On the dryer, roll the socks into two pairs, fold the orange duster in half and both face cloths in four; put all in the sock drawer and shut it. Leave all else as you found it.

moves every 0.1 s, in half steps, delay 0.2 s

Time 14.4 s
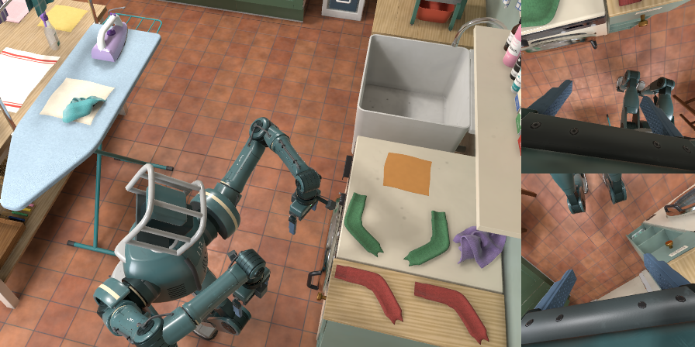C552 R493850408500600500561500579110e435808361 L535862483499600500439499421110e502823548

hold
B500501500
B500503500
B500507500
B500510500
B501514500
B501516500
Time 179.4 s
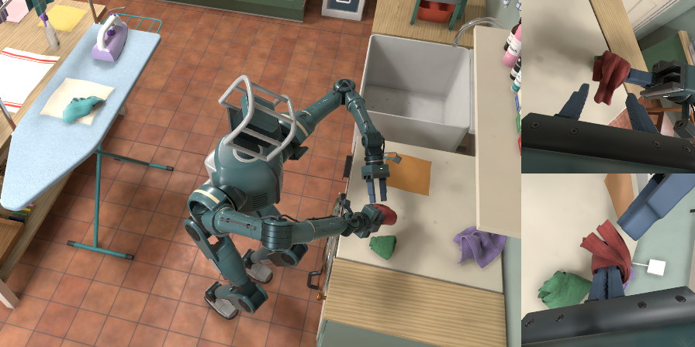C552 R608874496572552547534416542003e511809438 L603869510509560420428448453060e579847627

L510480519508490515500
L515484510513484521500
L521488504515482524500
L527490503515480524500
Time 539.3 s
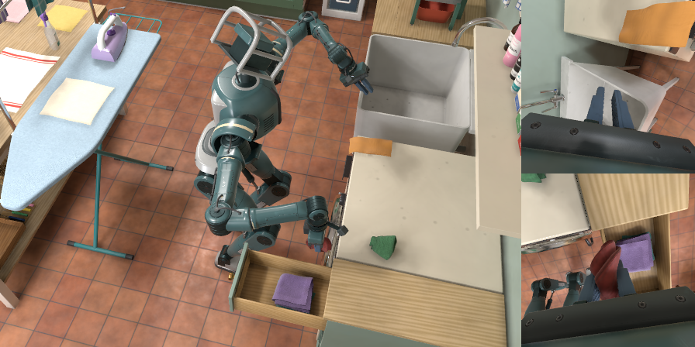C552 R545873463511599497477500403023e463834466 L609857634567572480431570520013e549831716

R417518461501500506500
R421520463501500506500
R428522468501500506500
R432526472501500506500e454516522
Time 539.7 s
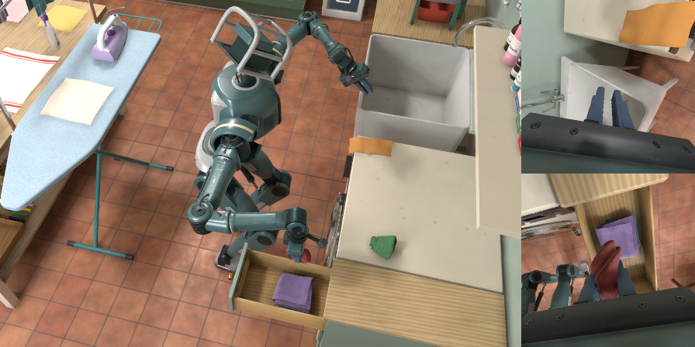C552 R527876455507600498477500403023e449837470 L609857634567572480431570520013e549831716

R439528477501500506500
R445530480500500504500
R450532486501500506500
R455534491501500506500
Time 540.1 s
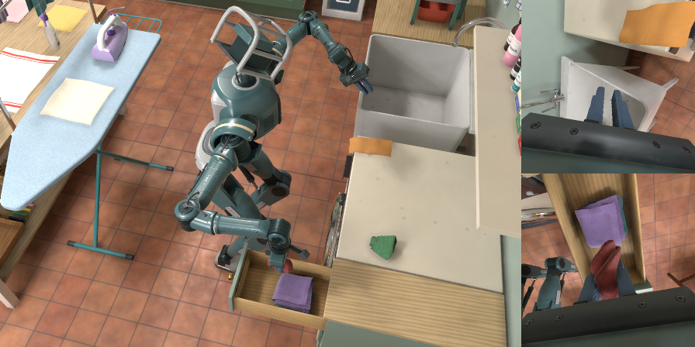C552 R513882449504600499477500403023e440839474 L609857634567572480431570520013e549831716

R461544493500500504500
R461556497500500504500e474506517
R466564498500500504500e483506512
R470568498500498504500e487504510
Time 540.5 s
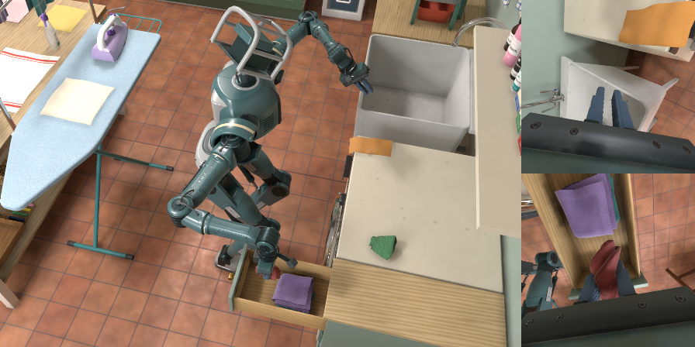C552 R504891447500600500477500403023e434840478 L609857634567572480431570520013e549831716

R478566499502498504500e493500505
R486560500502500504500e504500498
R492556501e507500495
R496552500e507500495
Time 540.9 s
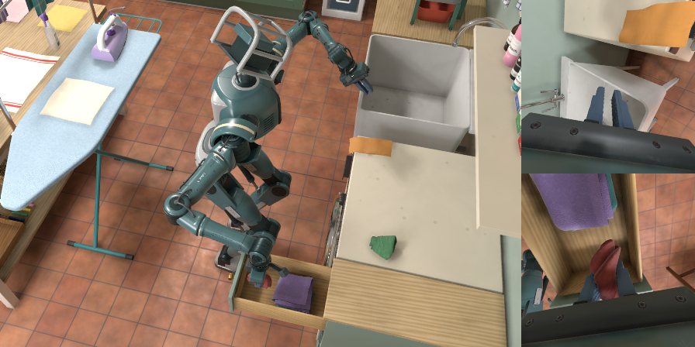C552 R498905446497600501478500402023e433840479 L609857634567572480431570520013e549831716

R498548502e507500495
R498544502e507500495
R498542500e507502495
R498538500
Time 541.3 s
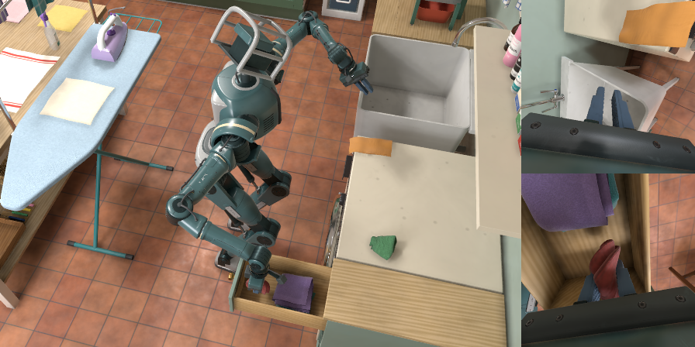C552 R497916446497600501478500403023e434840478 L609857634567572480431570520013e549831716

R500534500
R500530500
R500528500
R500522500
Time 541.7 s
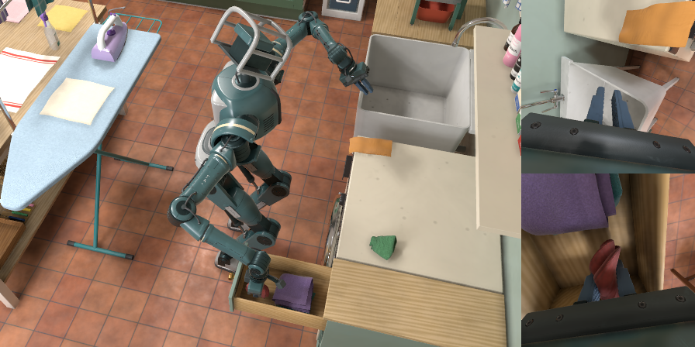C552 R497924446497600501477500403023e436840476 L609857634567572480431570520013e549831716

R500516500
R500512500
hold
hold
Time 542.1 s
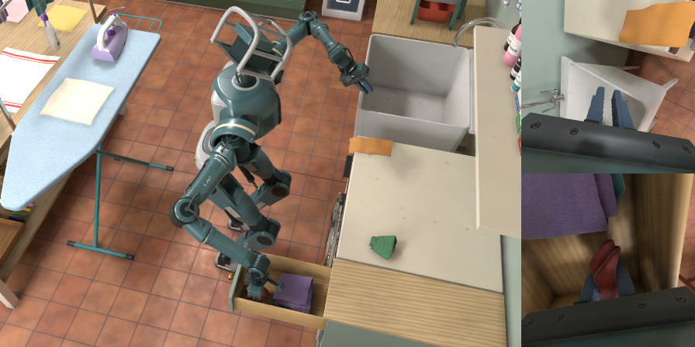C552 R497929446497600501477500403023e438840475 L609857634567572480431570520013e549831716

hold
R500502500500500500540
R500502500500500500540
R500502500500500500540
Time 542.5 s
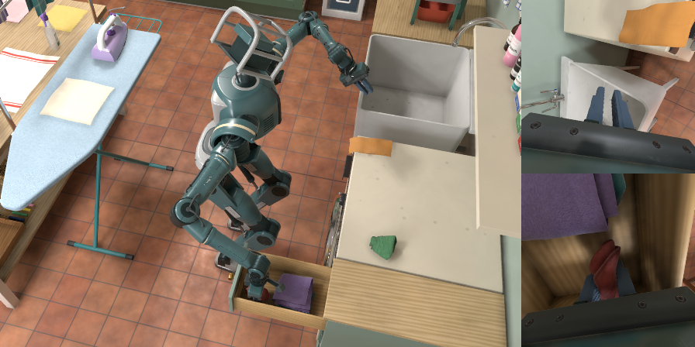C552 R497929446497600501477500403026e438840475 L609857634567572480431570520013e549831716

R500502500500500500532
hold
hold
hold
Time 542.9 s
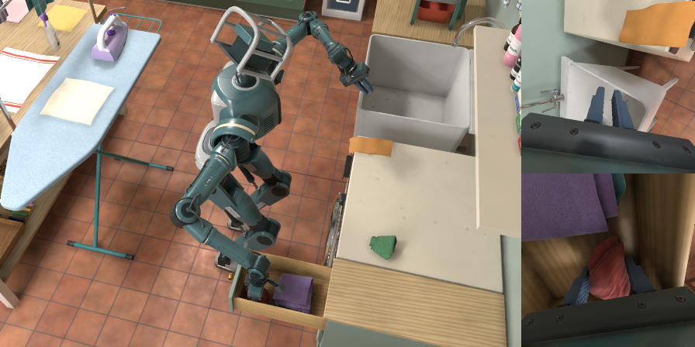C552 R497929446497600501477500403063e439840475 L609857634567572480431570520013e549831716

hold
hold
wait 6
R500496500
R500492500
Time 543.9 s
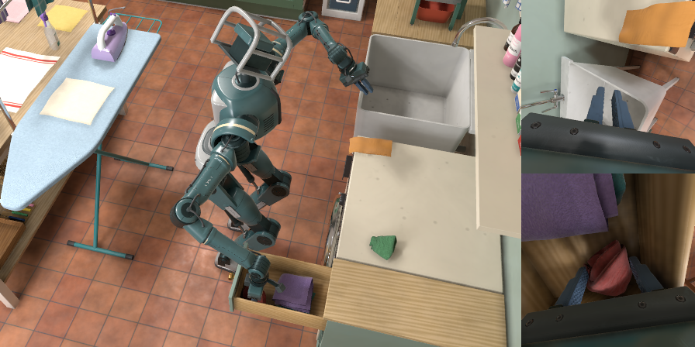C552 R497929446497600501477500403068e439840475 L609857634567572480431570520013e549831716

R500486500
R500480500
R500474500
R500470500e489504507
